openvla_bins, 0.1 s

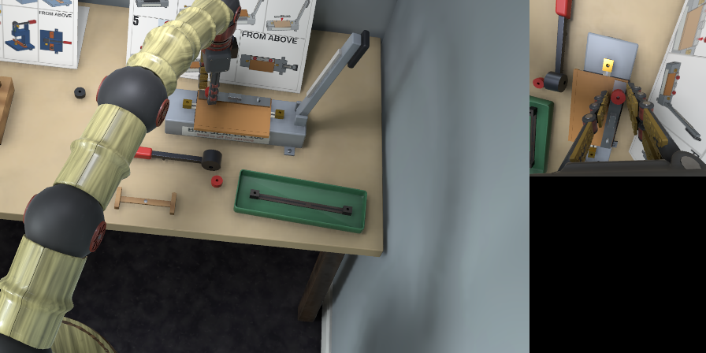R -122 -196 1914, -12 50 86, -20 -86 47, 33. Camera 1665, 11 -49 -86

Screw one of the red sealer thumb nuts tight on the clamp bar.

128 128 128 133 108 92 63
